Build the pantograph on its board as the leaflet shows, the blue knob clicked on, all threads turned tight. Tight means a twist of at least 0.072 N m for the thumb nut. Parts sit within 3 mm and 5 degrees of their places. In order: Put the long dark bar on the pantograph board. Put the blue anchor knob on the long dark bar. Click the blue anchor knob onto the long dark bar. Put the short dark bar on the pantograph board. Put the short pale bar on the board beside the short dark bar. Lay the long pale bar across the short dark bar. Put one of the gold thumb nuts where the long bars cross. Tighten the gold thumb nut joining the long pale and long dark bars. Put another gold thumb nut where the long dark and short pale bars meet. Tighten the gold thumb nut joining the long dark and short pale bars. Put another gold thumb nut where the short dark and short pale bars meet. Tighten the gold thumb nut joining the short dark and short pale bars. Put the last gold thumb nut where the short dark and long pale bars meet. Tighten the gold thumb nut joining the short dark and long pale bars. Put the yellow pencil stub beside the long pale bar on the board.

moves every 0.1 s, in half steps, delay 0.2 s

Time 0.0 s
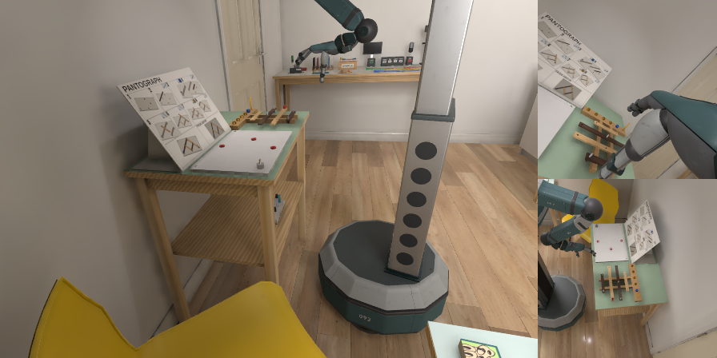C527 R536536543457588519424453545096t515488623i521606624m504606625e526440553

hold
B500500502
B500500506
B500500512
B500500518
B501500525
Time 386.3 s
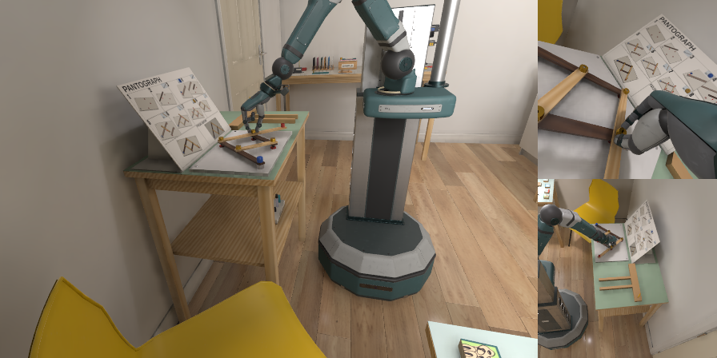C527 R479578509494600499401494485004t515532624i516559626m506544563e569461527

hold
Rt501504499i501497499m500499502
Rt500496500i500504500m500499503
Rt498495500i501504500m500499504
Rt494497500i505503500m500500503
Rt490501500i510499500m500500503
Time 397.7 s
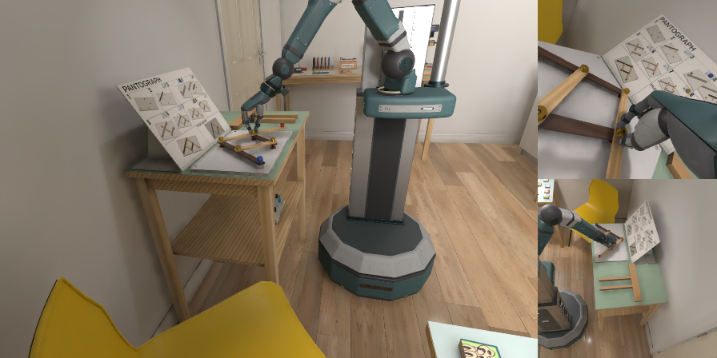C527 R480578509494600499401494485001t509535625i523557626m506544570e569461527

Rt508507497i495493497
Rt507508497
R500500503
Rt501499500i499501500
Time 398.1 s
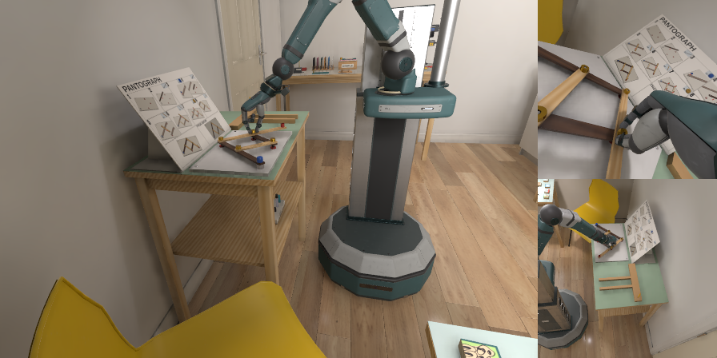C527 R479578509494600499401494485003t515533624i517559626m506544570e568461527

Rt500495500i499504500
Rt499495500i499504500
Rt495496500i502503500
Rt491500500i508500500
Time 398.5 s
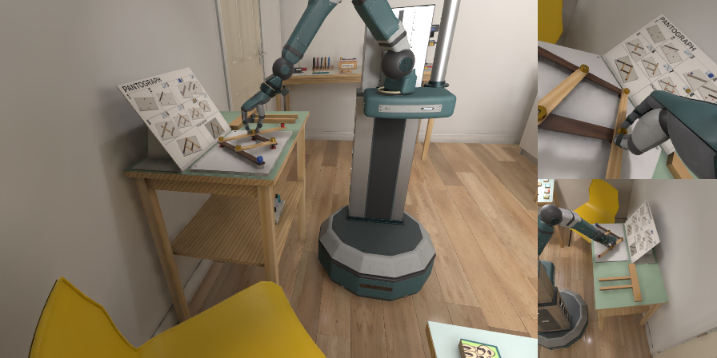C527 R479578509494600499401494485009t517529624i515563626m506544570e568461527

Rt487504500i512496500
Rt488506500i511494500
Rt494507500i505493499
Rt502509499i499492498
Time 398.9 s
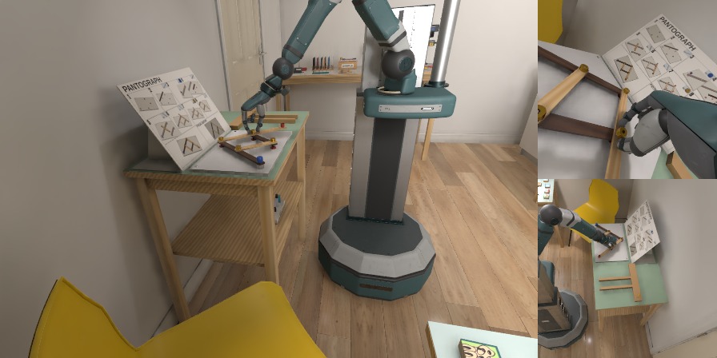C527 R480578509494600499401494485006t505531624i527560626m506544570e569461527

Rt507510499i495490498
Rt509507499
Ri496494499
Rt508505499i496495498
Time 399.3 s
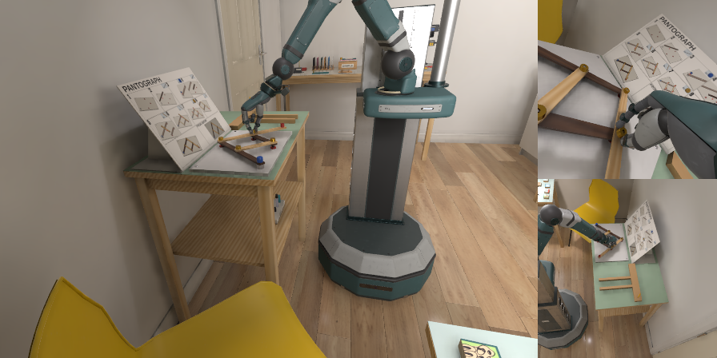C527 R480578509494600499401494485000t505537624i526555626m506544570e568461527

Rt508505499i495495497
Rt509506498i495494497
Rt509506498i495494497
Rt509507497i496493497
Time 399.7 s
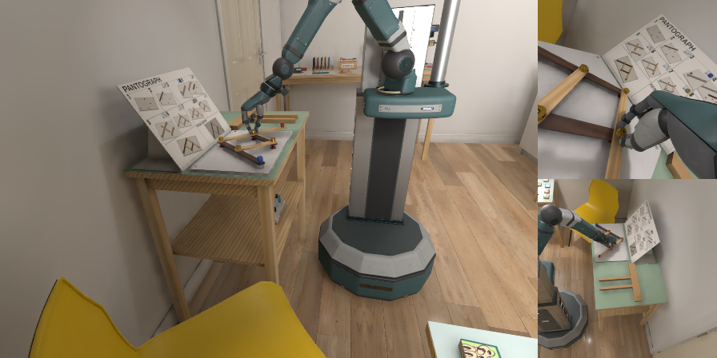C527 R479578509494600499401494485001t508535625i522558626m506544570e569461527

Rt508508497i496492497
Rt507509497i498491497
Rt503500500i498500500
Rt502497500i500502500
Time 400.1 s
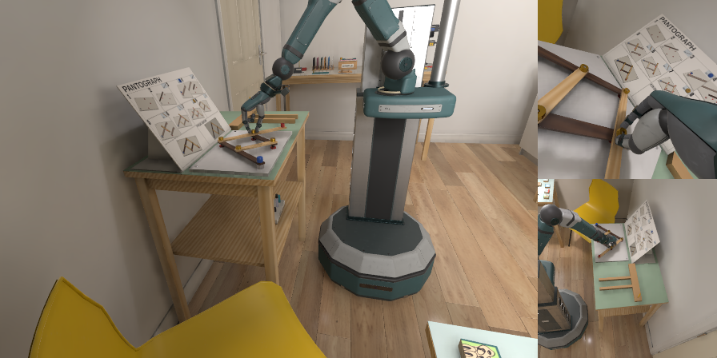C527 R479578509494600499401494485004t515533624i515560626m506544570e568461527

Rt501495500i499504500
Rt499496500i501503499
Rt493498500i506501500
Rt488502500i511498500
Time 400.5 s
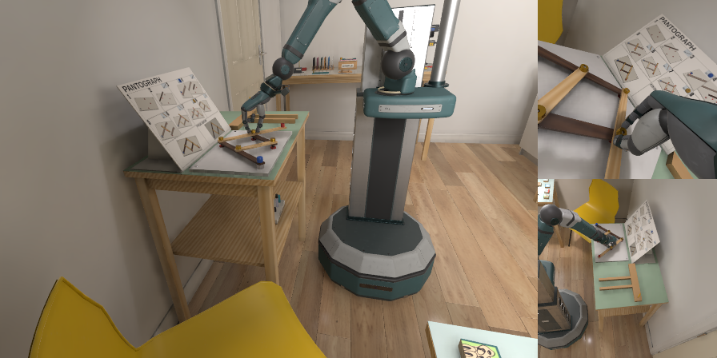C527 R480578509494600499401494485009t516529624i516563626m506544570e568461527

Rt486506500i512495500
Rt491507500i507494500
Rt499508500i501492499
Rt506510499i496490498
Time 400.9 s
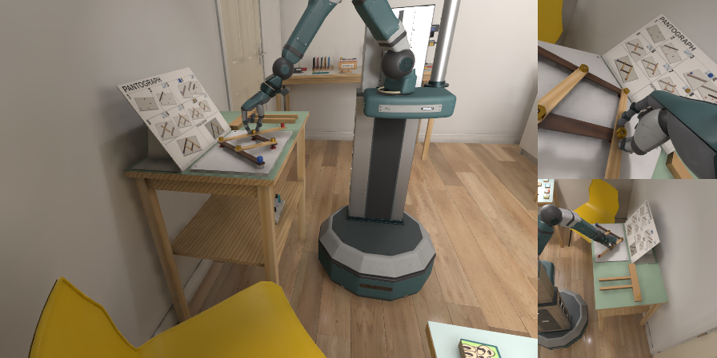C527 R480578509494600499401494485002t502534625i528559626m506544570e569461527

Rt508510498i495490497
Rt508505499i496494498
Ri496494498
Rt508504499
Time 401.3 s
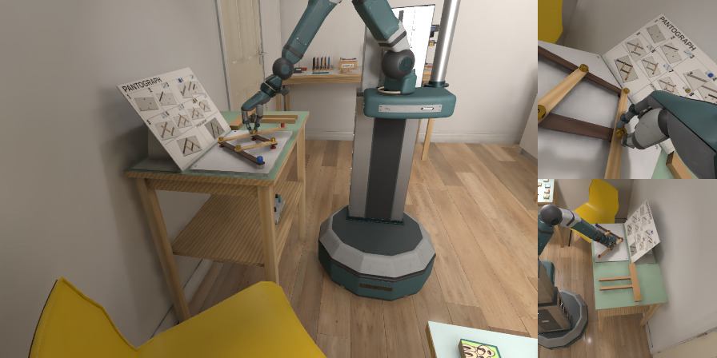C527 R480578509494600499401494485000t505537624i525555626m506544570e568461527

Rt509505498i496494497
R500500500t509506498i495494497
Rt510507498i495494497
Rt510508498i495493497
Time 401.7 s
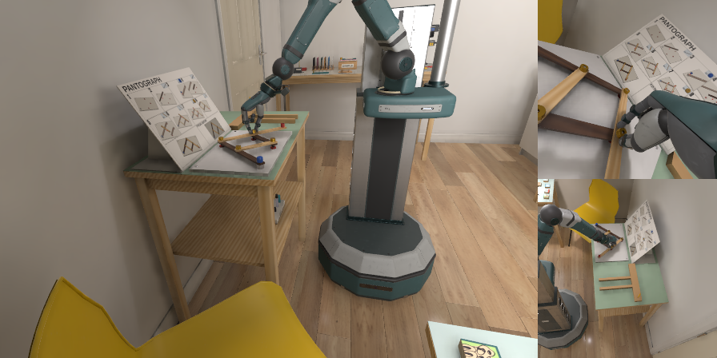C527 R479578509494600499401494485001t508535624i522558626m506544570e568461527

hold
Rt509509497
Rt505498500i499501500
Rt503495500i499504500
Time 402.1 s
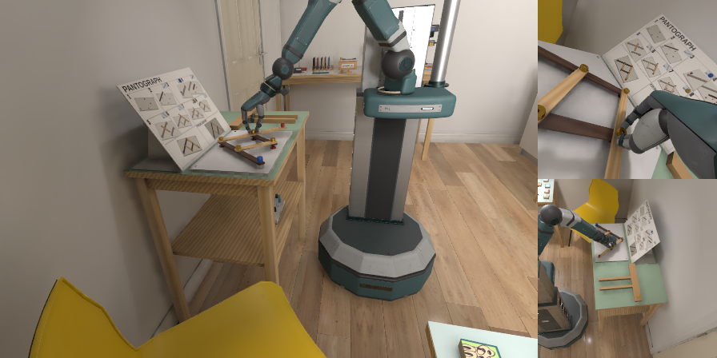C527 R479578509494600499401494485004t514533625i516560626m506544570e568461527

hold
Rt496497500i504502500
Rt490500500i509499500
Rt486504500i512496500
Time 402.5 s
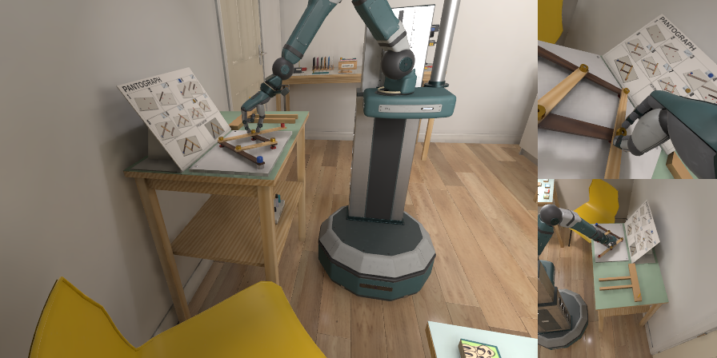C527 R479578509494600499401494485009t516529625i516563626m506544570e568461527

Rt489506500i510494500
Rt496508499i504493499
Rt503509499i498491498
Rt507510499i494490497
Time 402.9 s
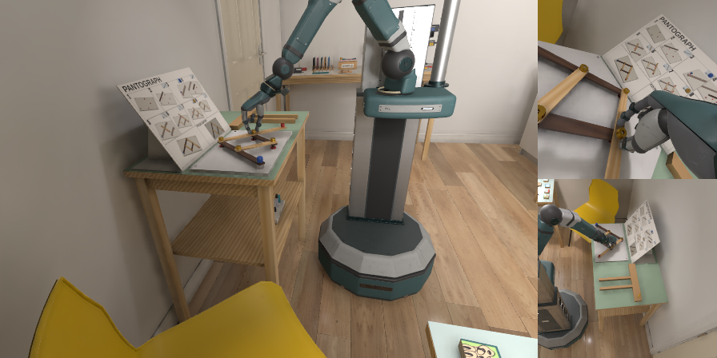C527 R479578509494600499401494485002t503534625i528558626m506544570e568461527

Rt508506500i495493498
Ri496494498
Rt508505499i497494498
Rt508505498i496494497
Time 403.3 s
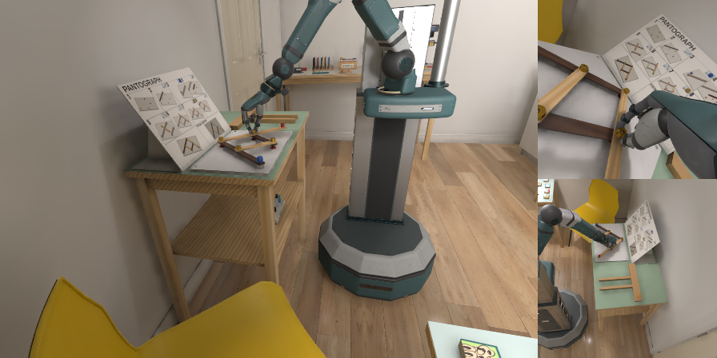C527 R479578509494600499401494485000t505536625i525556626m506544570e568461527

Rt509506498i495494497
Rt510506498
Rt510507497i496493497
Rt510508497i497492497
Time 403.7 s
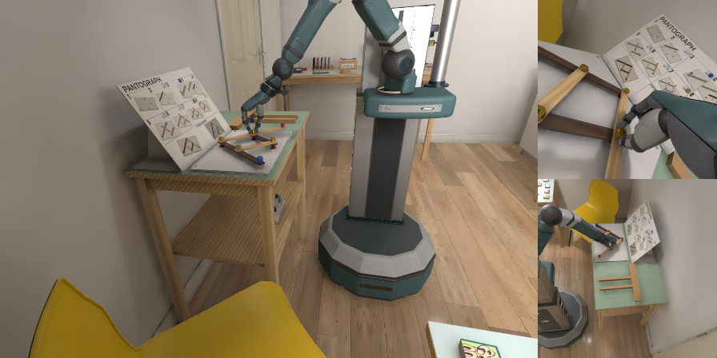C527 R479578509494600499401494485002t508534624i520558626m506544570e568461527

hold
Rt505499500i498500500
Rt503497500i499503500
Rt502495500i499504500
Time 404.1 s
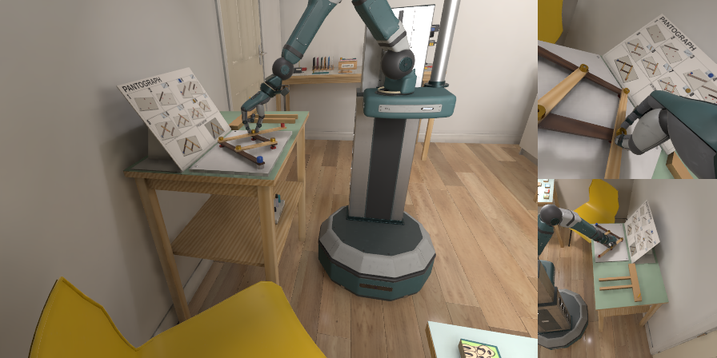C527 R479578509494600499401494485005t515532624i516561626m506544570e568461527

Rt498496500i502503500
Rt492499500i507501500
Rt487503500i511497500
Rt487506500i511494500
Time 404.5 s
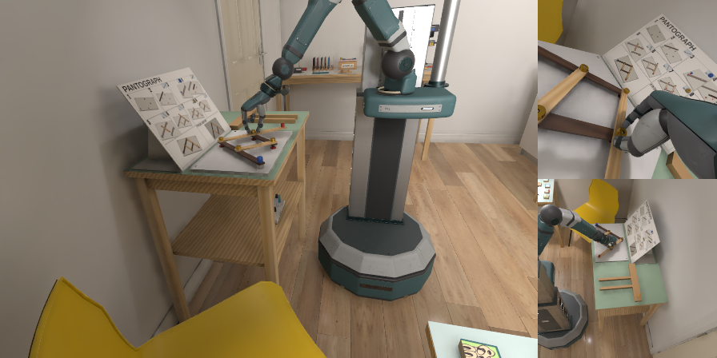C527 R479578509494600499401494485010t514528624i518564626m506544570e568461527

Rt492507500i506493499
Rt501509500i500492499
Rt506510499i495490498
Rt508509499i495491498
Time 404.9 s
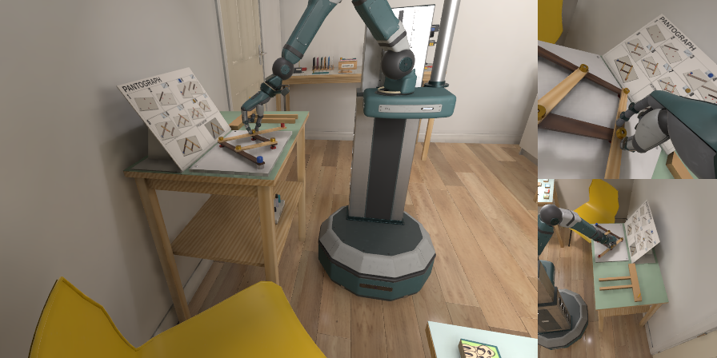C527 R479578509494600499401494485000t503535624i528557625m506544570e568461527

Rt508505499i496494498
Rt508505499
Rt508505498i496494497
Rt509506498i495494497
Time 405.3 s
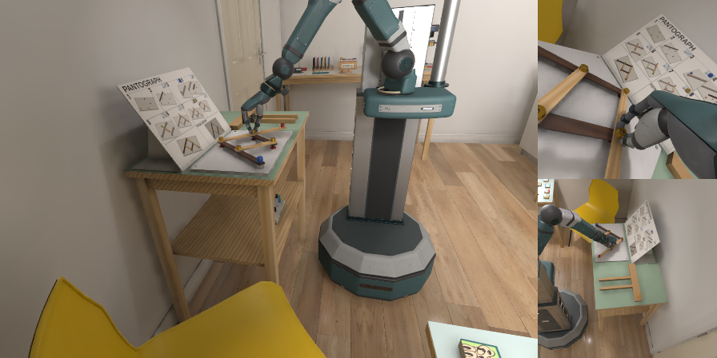C527 R479578509494600499401494485000t506536624i525556626m506544570e568461527

Rt510506498i495494497
Rt510507498i495493497
Rt510508498i496492497
Rt509509497
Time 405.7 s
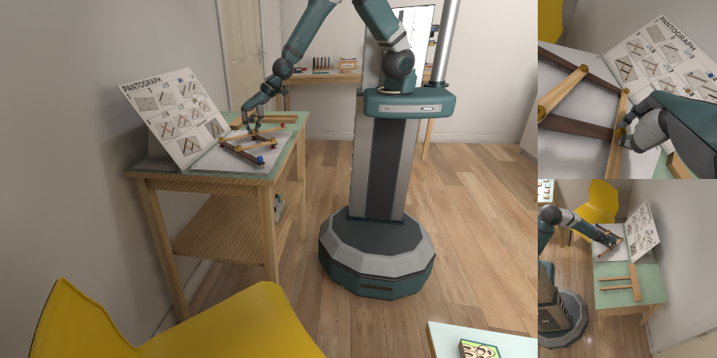C527 R479578509494600499401494485003t510533624i518559626m506544570e568461527

hold
Rt504498500i499502500
Rt503495500i500504500
Rt500495500
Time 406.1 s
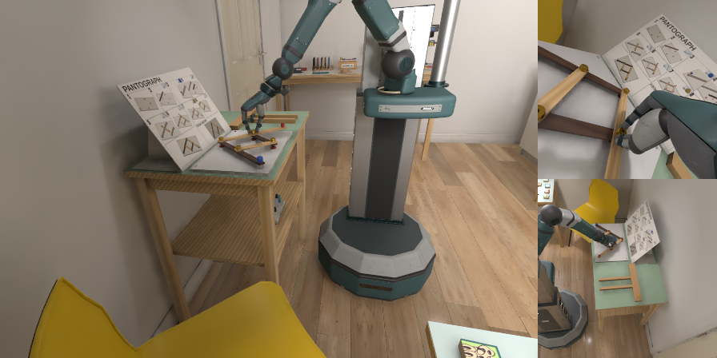C527 R479578509494600499401494485005t515532624i515560626m506544570e568461527

Rt495497500i505502500
Rt489501500i510499500
Rt486505500i512495500
Rt490507500i509494499
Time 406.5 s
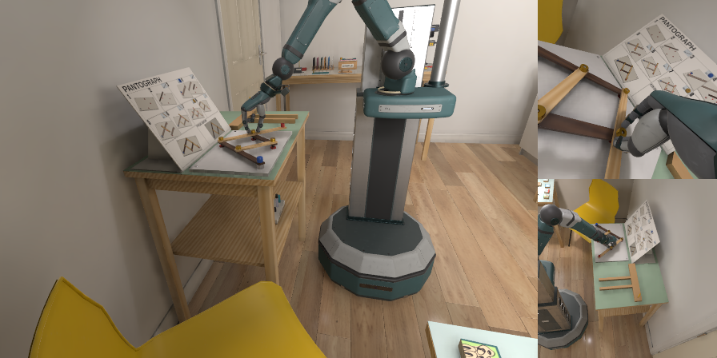C527 R479578509494600499401494485010t512529624i520563626m506544570e568461527

Rt497508500i502492499
Rt505510499i497491498
Rt508510499i495490498
Rt508506499i496494498
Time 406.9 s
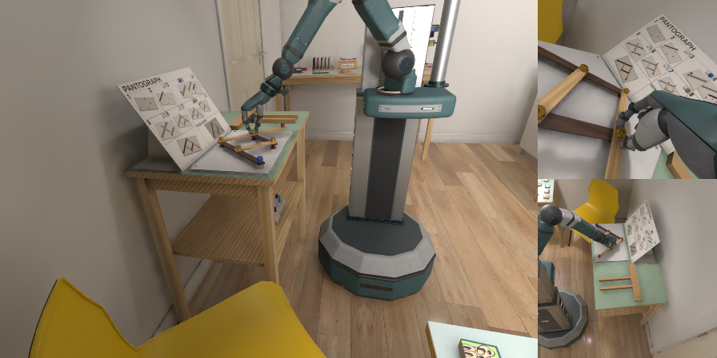C527 R479578509494600499401494485000t504537625i527555625m506544570e568461527

Rt508505499i496494498
Ri496494498
Rt509505498i496494497
Rt509506498i495494497
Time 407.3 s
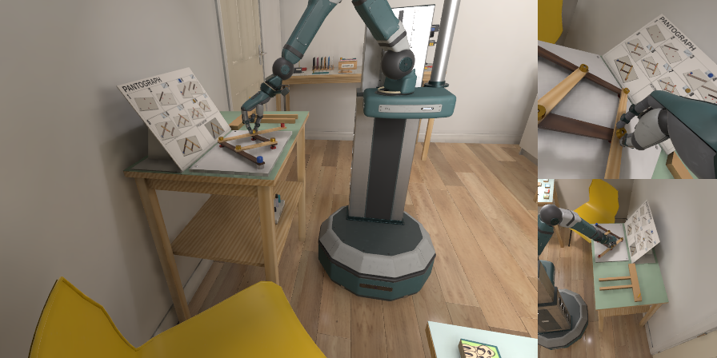C527 R479578509494600499401494485000t506536625i524556626m506544570e568461527

Rt510506498i495494497
Rt510507498i495493497
Rt510508497
Ri498491497
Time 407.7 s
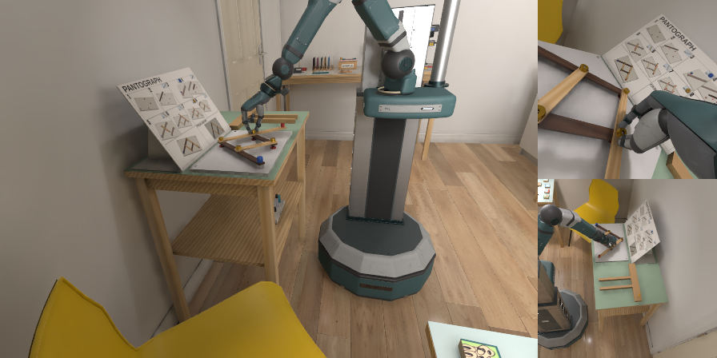C527 R479578509494600499401494485003t510533624i519559626m506544570e568461527

Rt504499500i498501500
Rt503496500i499504500
Rt501495500
Rt497497500i503503500
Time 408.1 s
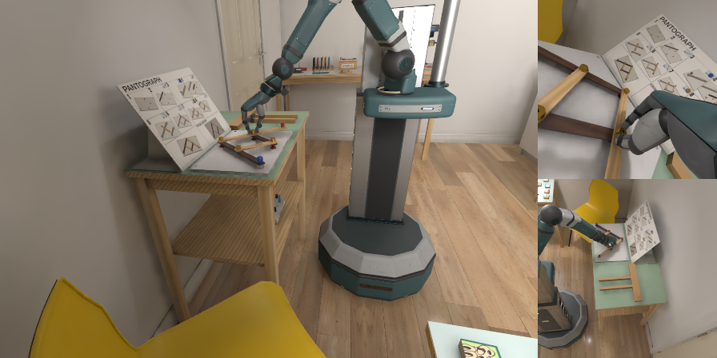C527 R479578509494600499401494485006t516531624i515561626m506544570e568461527

Rt491500500i508500500
Rt487504500i512496500
Rt488506500i511494500
R500502500t494507500i505493499
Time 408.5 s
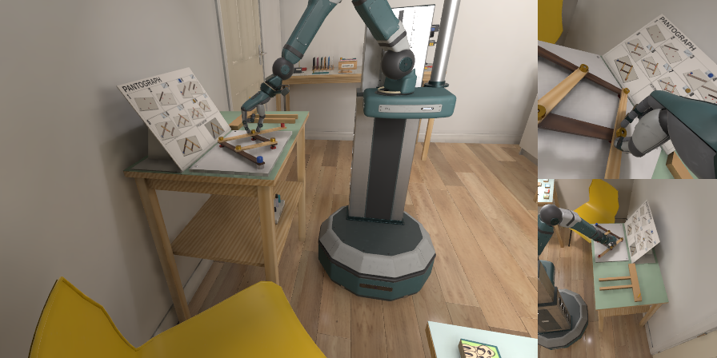C527 R479578509494600499401494485008t509530624i523563626m506544570e568461527

Rt502509499i499492498
Rt507510499i495490497
Rt509507499i495493498
hold
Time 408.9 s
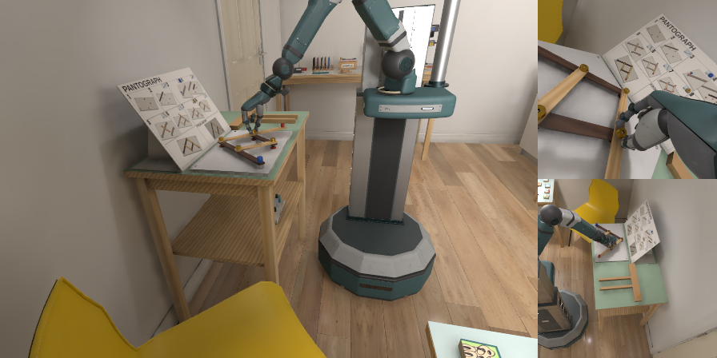C527 R480578509494600499401494485000t505537624i526555625m506544570e568461527

Rt508505499i496494498
Rt508505499i496494498
Rt509505498i495494497
Rt510506498i495494497
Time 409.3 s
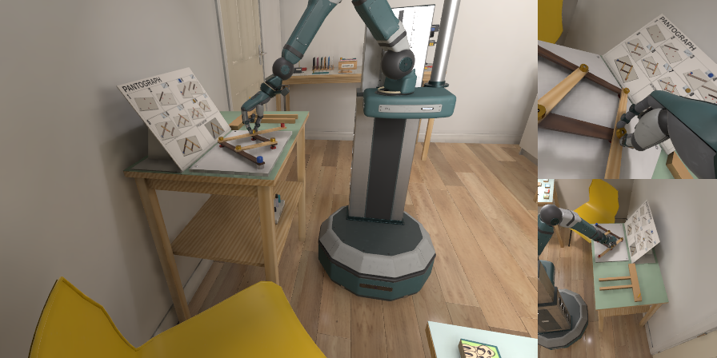C527 R479578509494600499401494485000t506536624i524556626m506544570e568461527

Rt510507498i495493497
Rt510508498i496492497
Rt510508497
Rt506499500i498500500
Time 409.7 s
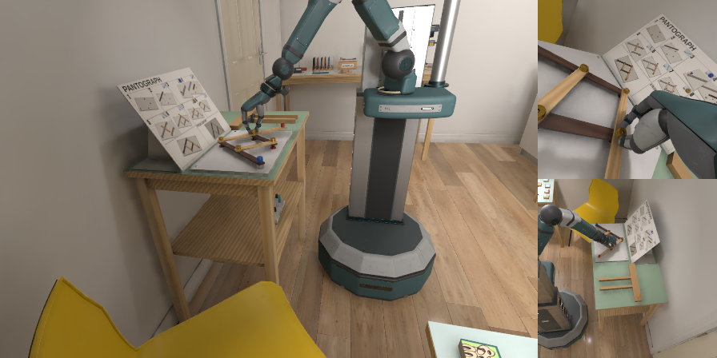C527 R479578509494600499401494485003t511533624i517560626m506544570e568461527

Rt505497500i499502500
Rt503495500i499504500
Rt500496500i501503499
Rt494498500i506501500
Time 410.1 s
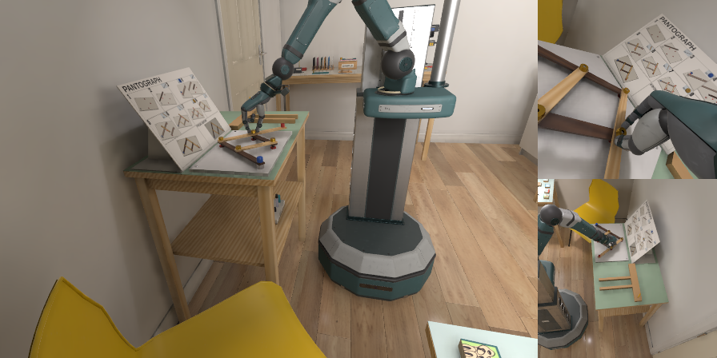C527 R479578509494600499401494485008t516530624i515563626m506544570e568461527

Rt489502500i511498500
Rt487505500i512495500
Rt491506500i508493499
Rt498507500i501492499
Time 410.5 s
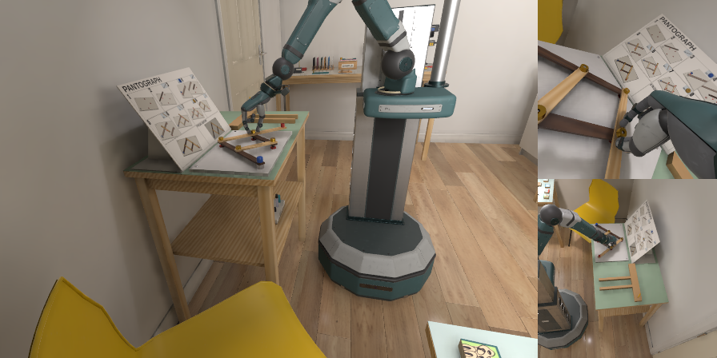C527 R480578509494600499401494485006t507531624i525562626m506544570e568461527

Rt505509499i496491498
Rt507510499i494490498
Rt508506499i496494498
Rt508505499i496494498
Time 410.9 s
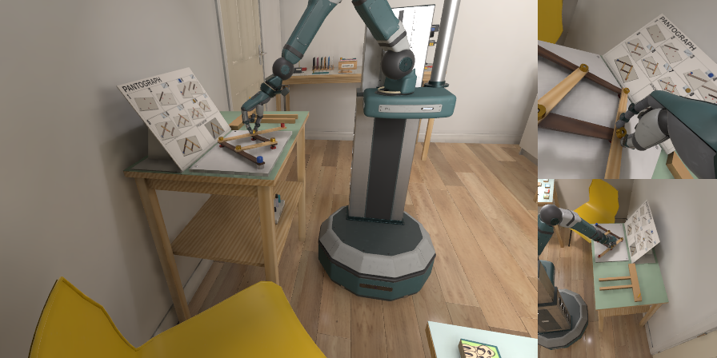C527 R480578509494600499401494485000t505537624i526555626m506544570e568461527

Rt508505499
Rt509505498i496494497
Rt510506498i495494497
Rt511506498i495494497
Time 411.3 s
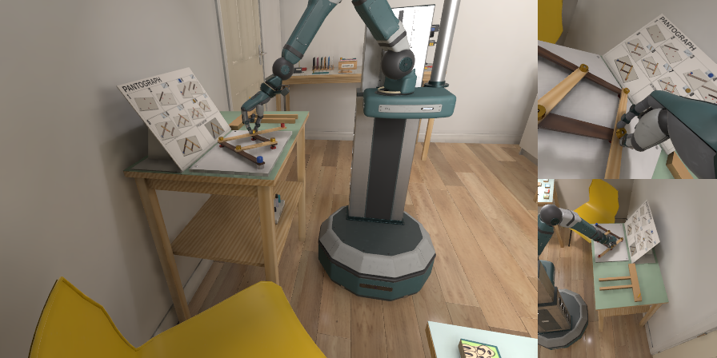C527 R479578509494600499401494485000t507535624i523557626m506544570e568461527

Ri495493497
Rt510508498
hold
Rt505498500i498501500
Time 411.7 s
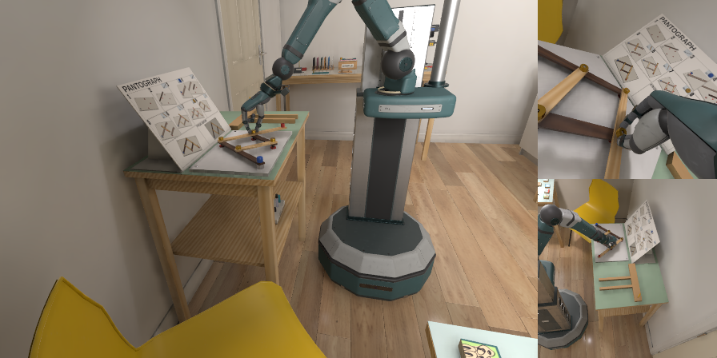C527 R479578509494600499401494485004t512533624i516560626m506544570e568461527

Rt504495500i499504500
Rt503495500
Rt498497500i504502500
Rt491500500i509499500
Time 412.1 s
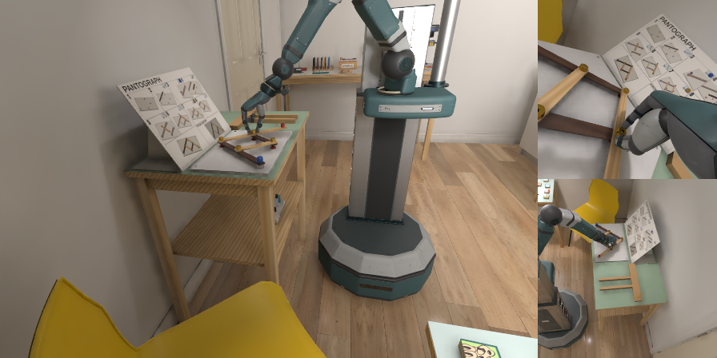C527 R479578509494600499401494485009t515530624i515563626m506544570e568461527

Rt487504500i512496500
Rt489506500i510494499
Rt495507500i504493499
Rt503508499i498491498
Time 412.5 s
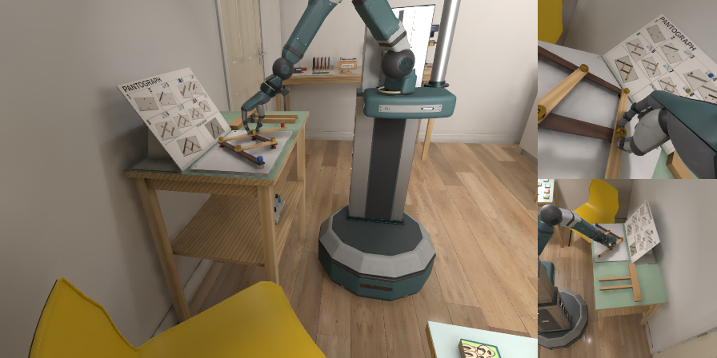C527 R480578509494600499401494485004t505533624i527560626m506544570e568461527

Rt507510499i495490498
Rt508506499i495493498
hold
Rt508505499i496494498
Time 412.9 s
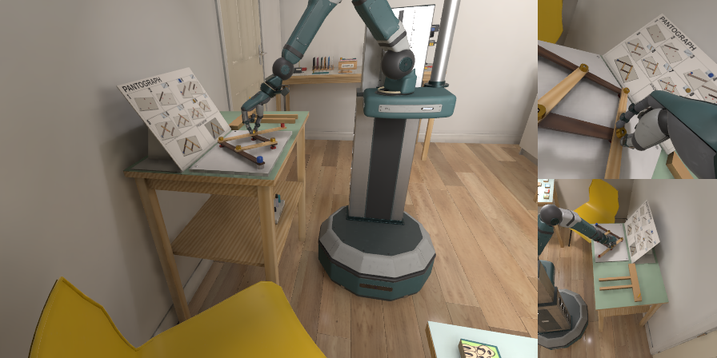C527 R480578509494600499401494485000t505537624i525555626m506544570e568461527

Ri496494498
Rt509506498i495494497
Rt510506498i495493497
Rt510507498i495493497
Rt510508498
